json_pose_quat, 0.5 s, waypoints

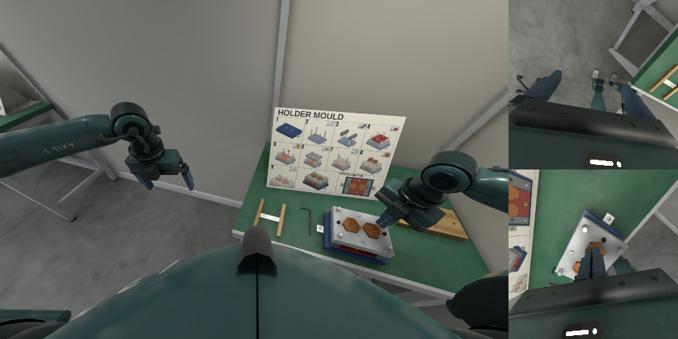R 317 -349 114, 0 0 -100, -87 -50 0, 2. L 400 248 161, 0 0 -100, 0 -100 0, 110. Base. Camera 108 1 554, 67 1 -74, 1 -100 0
{"right": {"position": [0.317, -0.349, 0.114], "rotation": [0.001, -0.865, 0.502, 0.002], "gripper": 0.002}, "left": {"position": [0.400, 0.248, 0.161], "rotation": [0.000, 1.000, 0.000, 0.000], "gripper": 0.110}, "base": [0.000, 0.000, 0.000]}

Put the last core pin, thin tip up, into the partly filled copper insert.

{"right": {"position": [0.315, -0.349, 0.103], "gripper": 0.000}, "left": {"position": [0.400, 0.247, 0.161]}}
